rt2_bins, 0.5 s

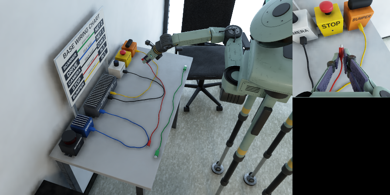R 760 -269 59, 55 -16 -82, -27 -96 0, 13. Base. Camera 350 918 1093, 22 -63 -74, -95 -32 0

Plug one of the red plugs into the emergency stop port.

0 147 129 126 129 131 176 255 128 128 128
